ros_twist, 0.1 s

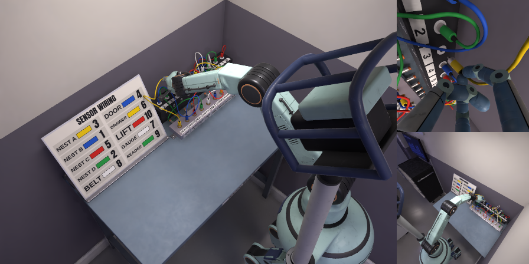R 735 -28 154, 64 -37 -67, 59 -32 74, 14, tips 0 29 102, 9 3 143, -7 3 144. Base. Camera -89 673 1240, 41 -43 -80, -72 -70 0

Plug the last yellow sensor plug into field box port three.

twist: {linear: {x: 0.000, y: 0.000, z: 0.000}, angular: {x: 0.00, y: 0.00, z: 0.00}}
gripper: {position: 0.009}
thumb: {thumb_x: 0.000, thumb_y: -0.010, thumb_z: -0.025}
index: {index_x: 0.036, index_y: -0.032, index_z: 0.038}
middle: {middle_x: -0.047, middle_y: -0.021, middle_z: 0.011}
cmd_vel: {linear: {x: 0.000, y: 0.000}, angular: {z: 0.00}}
